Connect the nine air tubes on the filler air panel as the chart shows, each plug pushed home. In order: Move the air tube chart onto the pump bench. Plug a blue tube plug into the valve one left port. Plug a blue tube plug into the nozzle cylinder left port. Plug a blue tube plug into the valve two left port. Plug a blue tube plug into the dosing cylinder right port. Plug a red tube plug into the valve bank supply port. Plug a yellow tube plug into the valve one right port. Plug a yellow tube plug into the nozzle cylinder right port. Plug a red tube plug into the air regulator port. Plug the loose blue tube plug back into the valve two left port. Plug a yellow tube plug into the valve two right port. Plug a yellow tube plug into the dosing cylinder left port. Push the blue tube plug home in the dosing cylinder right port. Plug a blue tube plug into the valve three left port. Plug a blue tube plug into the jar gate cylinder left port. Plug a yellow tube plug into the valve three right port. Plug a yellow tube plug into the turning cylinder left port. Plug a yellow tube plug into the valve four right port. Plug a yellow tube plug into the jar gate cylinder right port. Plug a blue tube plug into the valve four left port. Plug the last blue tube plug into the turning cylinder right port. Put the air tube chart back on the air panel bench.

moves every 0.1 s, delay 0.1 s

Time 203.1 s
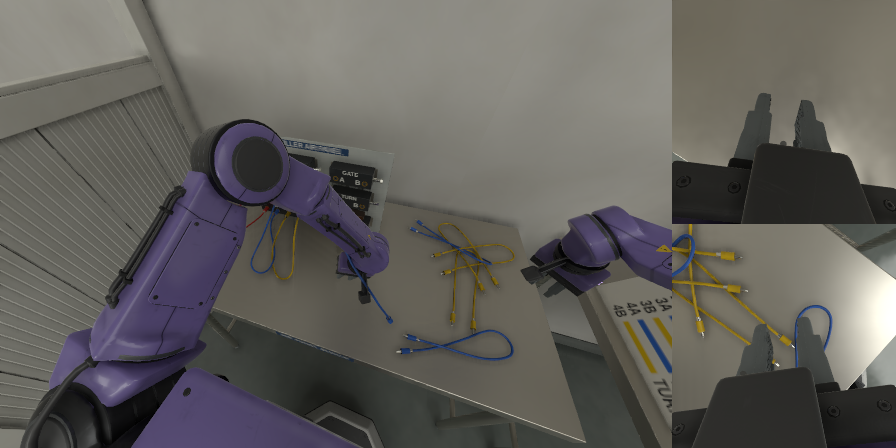C546 R623618319525596512543500410025e628544233 L509652346476592530597526497025e475534313 E520546

L507510496499521493500
L508510496499522493500e486501508
L510509498499522493500e487503508
L512509499499522493500e488505509
L516507503501522494500e492506507
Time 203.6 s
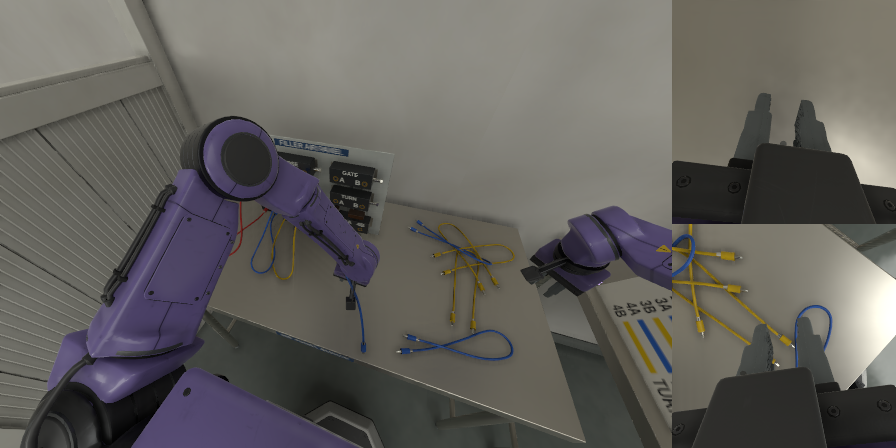C546 R623618319525596512543500410025e628544234 L513656345494594533594517469025e471535315 E520546

L519505506502522494500
R500500500 L524503510504522494500
L528502513505522494500
L531500516506521493500
L533499518507521493500
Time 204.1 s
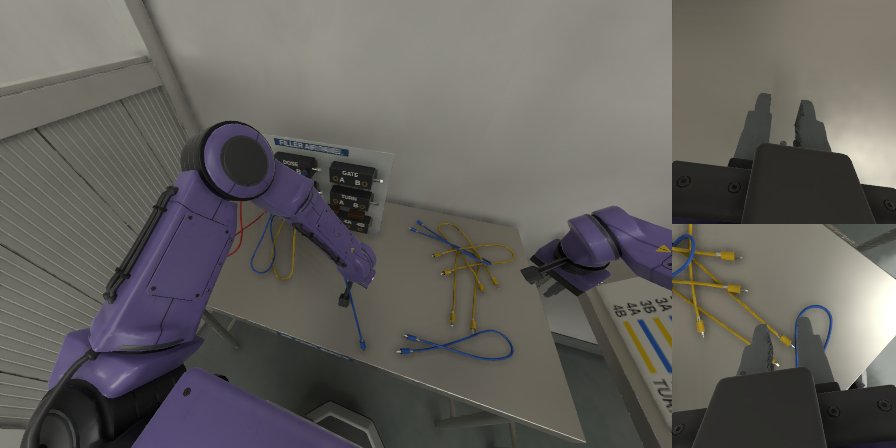C546 R623618319525596512543500410025e628544234 L521658348511593536582512444025e469537317 E520546

L533499518507521493500
L533499518507521493500
L533498517506521492500
L534498517506521491500
L534498517506521491500
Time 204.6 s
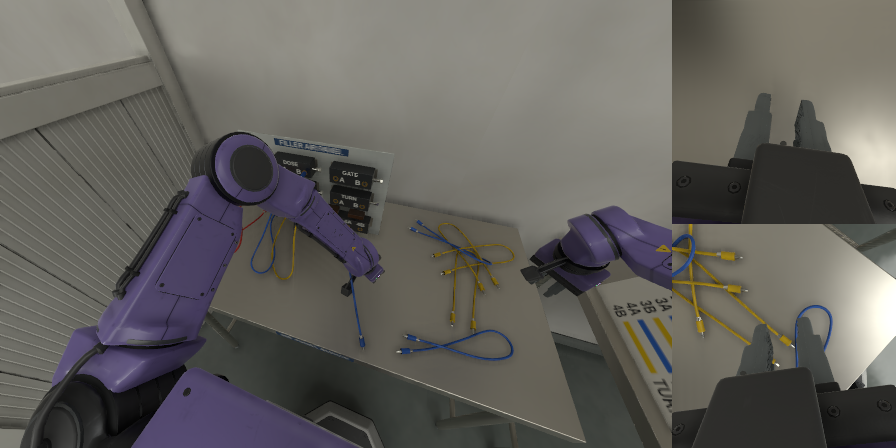C546 R623618319525596512543500410025e628544234 L533658355529588538565511425025e469542320 E520546

L534498517505521491500
L534498516505521491500
L534498516504521491500
L534498516504521490500
L534498516503521490500
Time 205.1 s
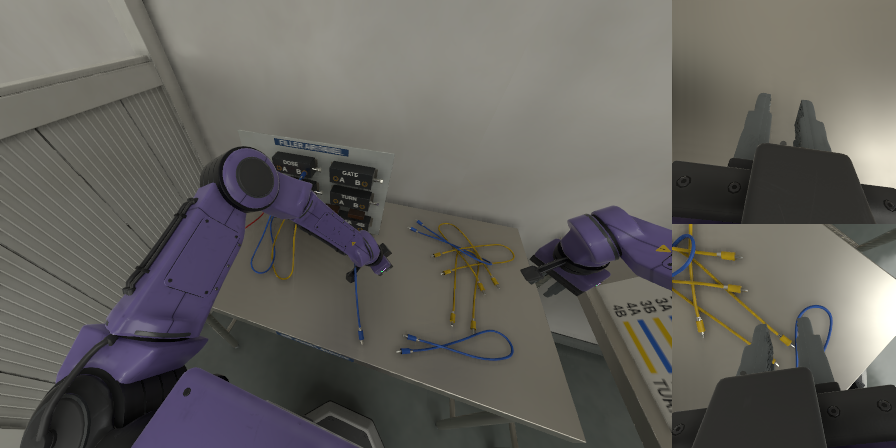C546 R623618319525596512543500410025e628544234 L546657361549581533544510411025e467549324 E520546

L533498516503521490500
L533497515502521490500
L530497513502519491500
L525498510501516492500
L517498506501511494500
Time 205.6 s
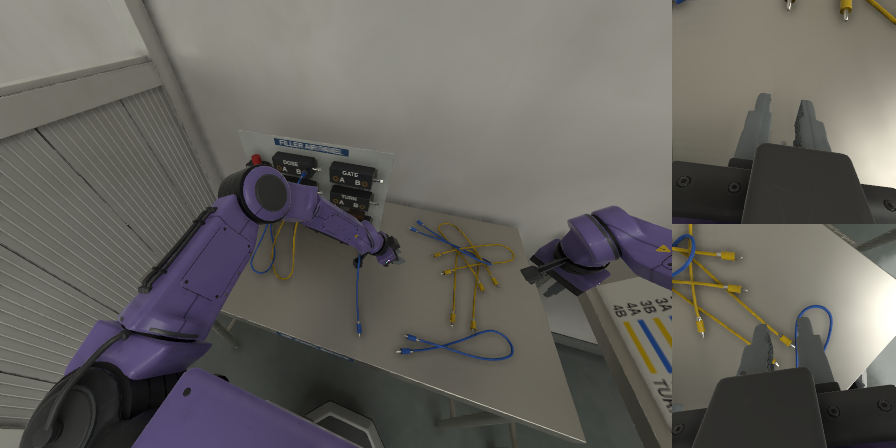C546 R623618319525596512543500410025e628544233 L558656367565573520520509402025e470557325 E520546

L510499503
L504499501500503498500
hold
hold
hold
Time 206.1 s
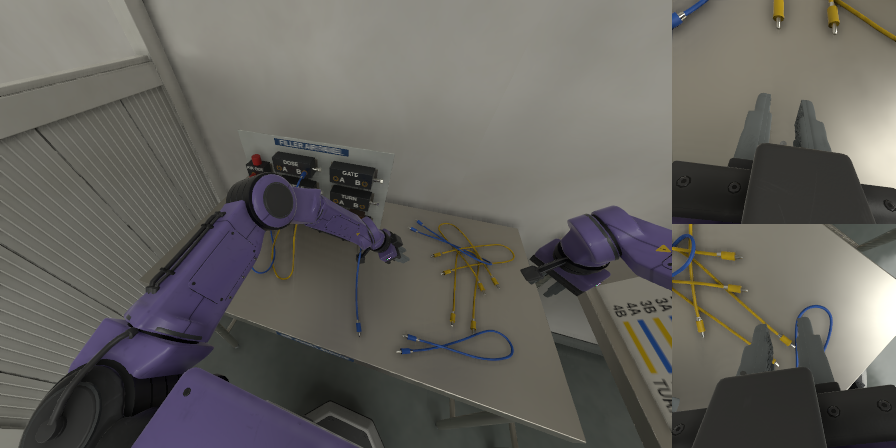C546 R623618319525596512543500410025e628544234 L562656368570570515513509401025e472561325 E520546

L508500499499501498500
L516499496498502495500
L526499494497504491500
L533499491497505489500
L536498491497505487500e506533502
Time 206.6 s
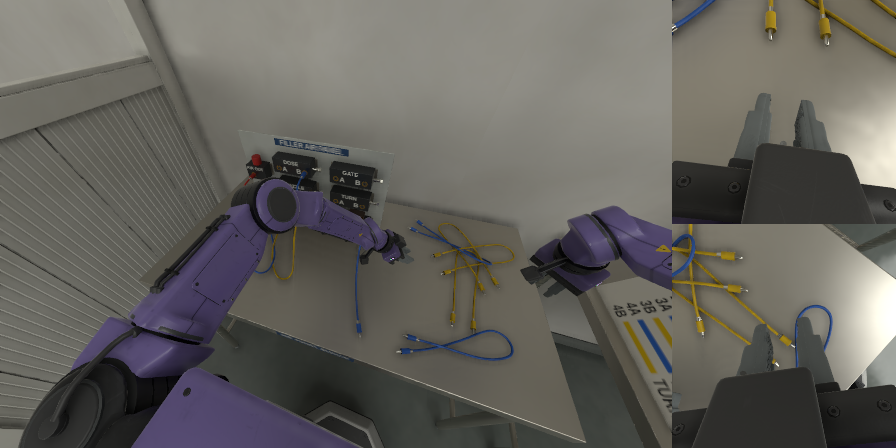C546 R623618319525596512543500410025e628544234 L566656367573567512511506401025e473563325 E520546

L537498491497505487500e507534500
L533498492497504488500
L528498493497504489500
L519499495
hold
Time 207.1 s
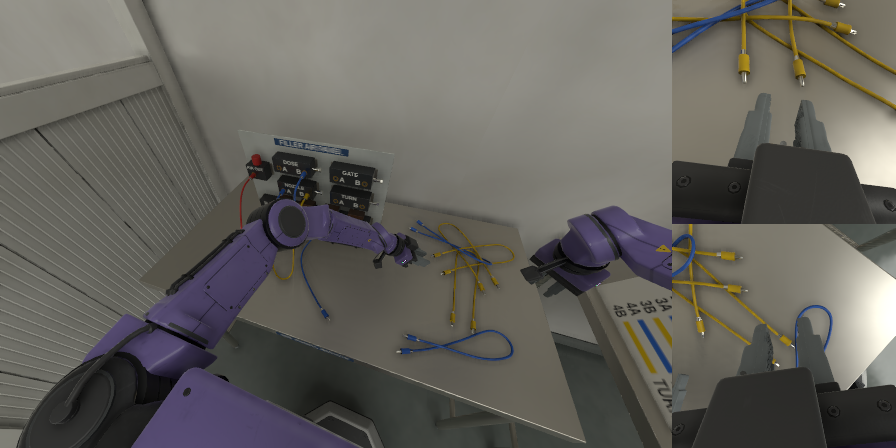C546 R623618319525596512543500410025e628544234 L579655364583555505505501400025e476574325 E520546

hold
hold
hold
hold
hold
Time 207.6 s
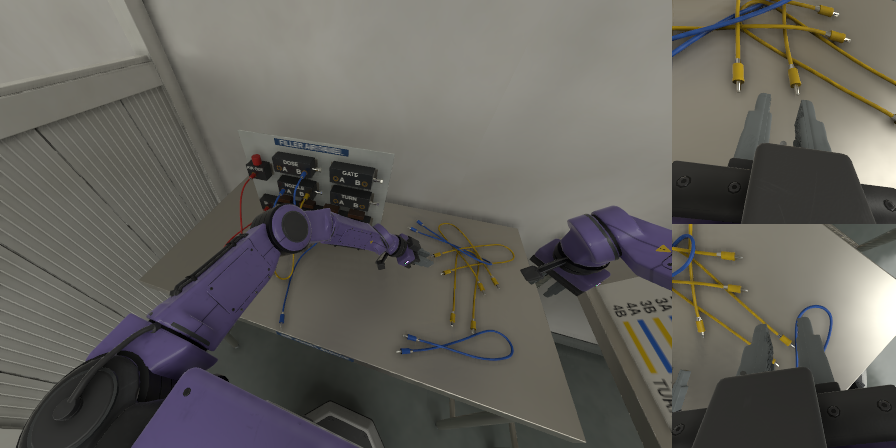C546 R623618319525596512543500410025e628544234 L581655363585553504504500400025e477577324 E520546

hold
hold
hold
hold
hold
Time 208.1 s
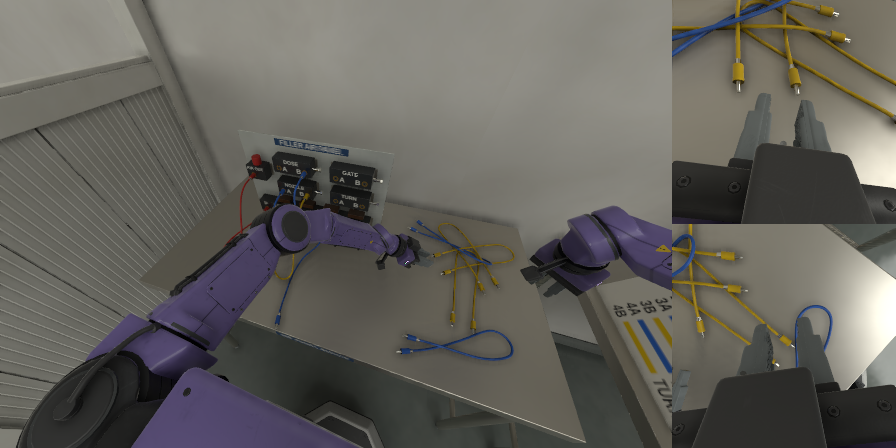C546 R623618319525596512543500410025e628544234 L581655363585553504504500400025e477577324 E520546

hold
hold
hold
L495493499501498501500
L490485497503496503500
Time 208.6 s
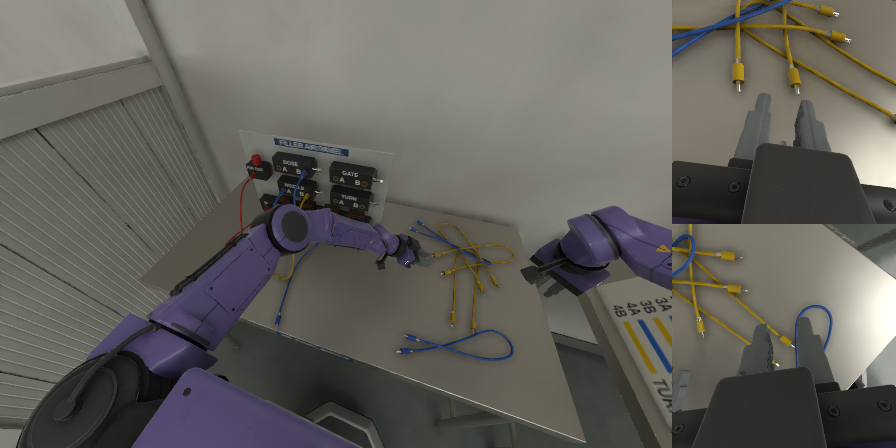C546 R623618319525596512543500410025e628544234 L581655363585553504504500400025e477577324 E520546

L481471494505493506500
L473460490507490509500
L465448487509488511500
L460441484510487514500e460431497
L457437483510487515500e470420484
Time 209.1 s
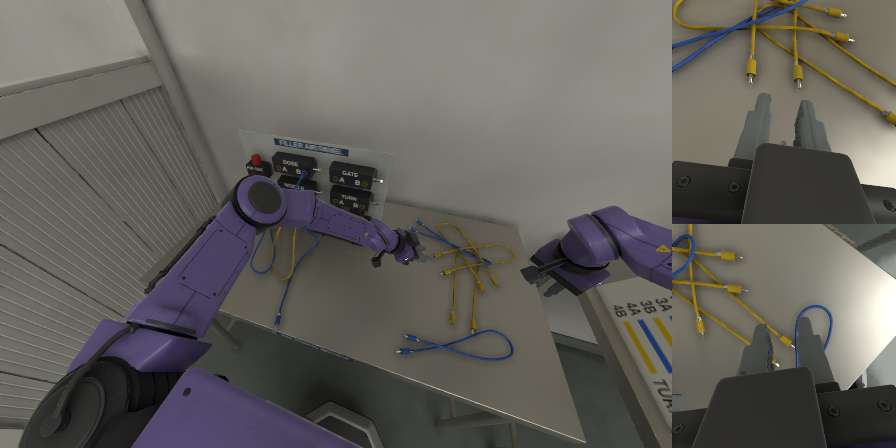C546 R623618319525596511543500410025e628544234 L573643361579560517515509402025e467564327 E520546

L455436482509487516500e484409468
L453438481508488516500e497401450
L451440480507489517500e513397427
L452445484505491516500e511410424
L454450487504492515500e490437442
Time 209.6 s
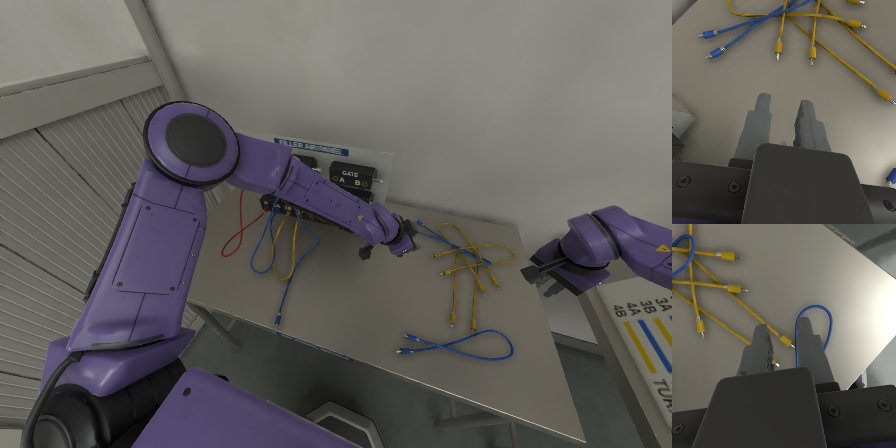C546 R623618319525596511543500410025e628544233 L556620353562570534526523406025e459533317 E520546

L454454487502495513500e464464467
L450456483500501514500
L444460478498509515500
L437469474496520514500
L434482472495529512500
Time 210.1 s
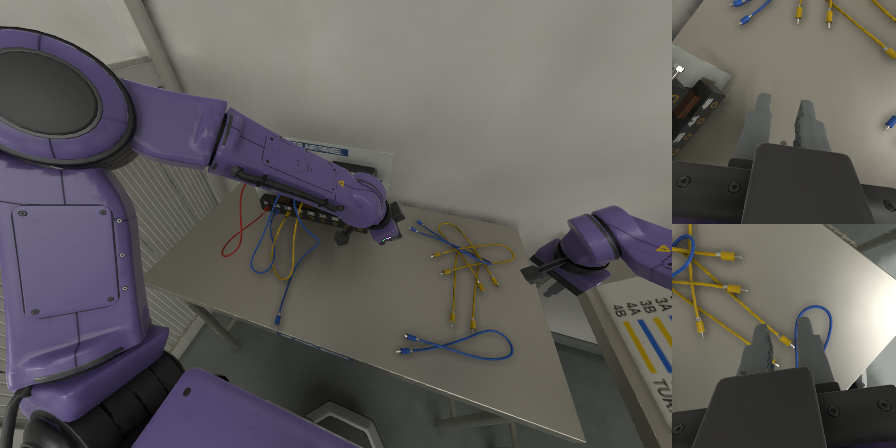C546 R623618319525596511543500410025e627544234 L538602348548579538523530407025e446516303 E520546

L437500474494536509500
L442516477494540506500
L447530480493542503500
L449539482492542501500
L449545482491542501500
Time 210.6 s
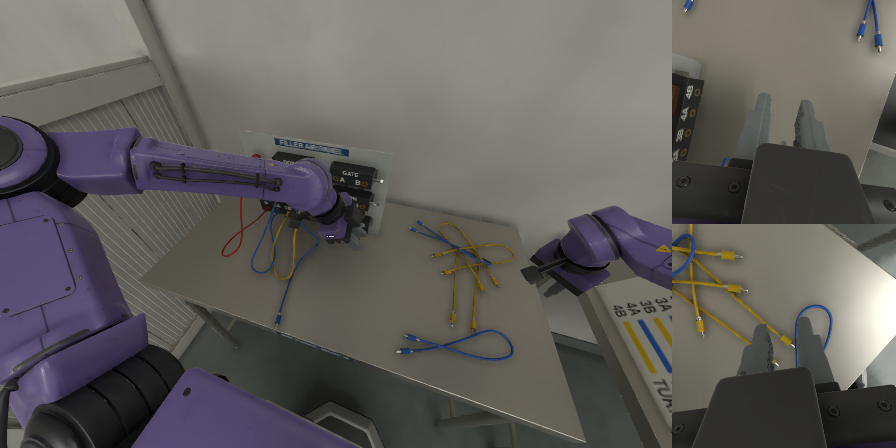C546 R624618319525596512543500410025e628544234 L516604338551586509476524406025e413534308 E520546

L448548482491542501500
L447551481491543501500
L447553481490543502500
L446556481490543503500e495531507
L445558481490542504500e502526510
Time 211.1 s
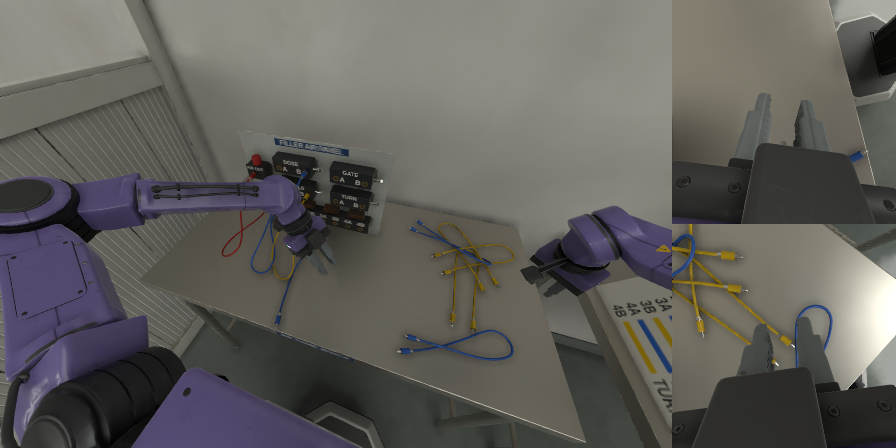C546 R624618319525596512543500410025e628544234 L497622331544586473430514430025e400554309 E520546

L444559481490542505500e508522513
L444559482491540506500e510517513
L445558483494537506500e512516513
L448557485497534506500e510516511
L452553486500529505500e504516506
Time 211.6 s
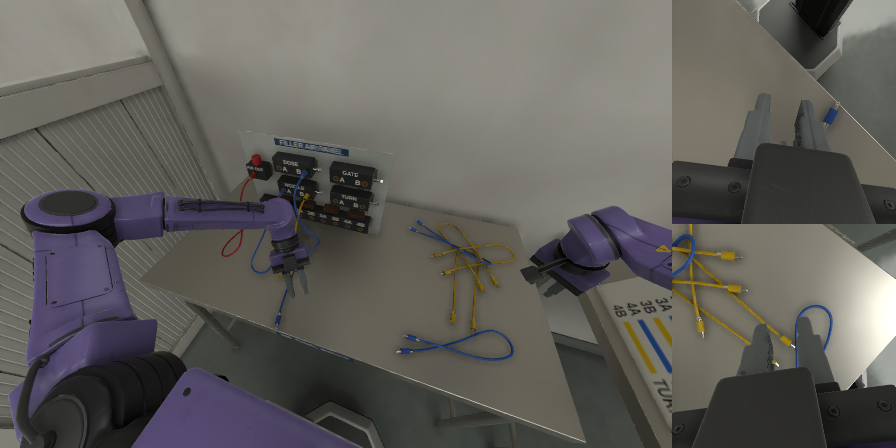C546 R623618319525596512543500410025e628544233 L476644324517583447404503474025e402562313 E520546

L458548488502524503500
L466539490503518502500
L475529493503513501500
L485518495
hold
